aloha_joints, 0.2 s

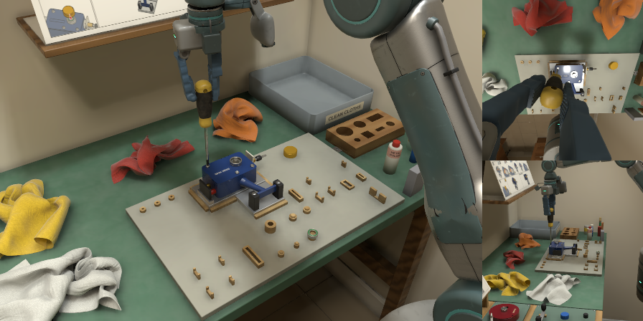R joints 5 33 70 0 79 -160, 651 -50 259, -4 0 -100, -41 -91 2, 31. Torso joints 113. Base. Camera 13 436 695, 59 -53 -60, -66 -75 0
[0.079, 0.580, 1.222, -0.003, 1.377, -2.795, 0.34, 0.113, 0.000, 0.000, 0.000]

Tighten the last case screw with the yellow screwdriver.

[0.076, 0.579, 1.226, -0.010, 1.367, -2.901, 0.23, 0.113, 0.000, 0.000, 0.000]
